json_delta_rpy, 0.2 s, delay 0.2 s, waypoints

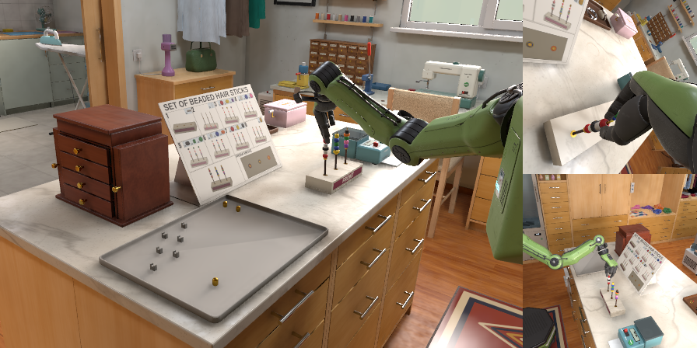R 490 -635 162, -25 -9 -96, 34 -94 0, 4, tips 15 32 124, 16 59 126, 7 44 67, -10 41 60. Base. Camera 279 697 551, 27 -89 -36, -95 -31 4

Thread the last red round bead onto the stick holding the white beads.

{"arm": {"position": {"x": -0.1, "y": -0.7, "z": 7.4}, "grip": 0.09, "thumb": {"thumb_x": 0.1, "thumb_y": -3.5, "thumb_z": 0.0}, "index": {"index_x": -0.5, "index_y": 3.4, "index_z": -0.1}, "middle": {"middle_x": 0.0, "middle_y": 0.5, "middle_z": -0.5}, "ring": {"ring_x": 0.0, "ring_y": 0.0, "ring_z": -0.4}}}
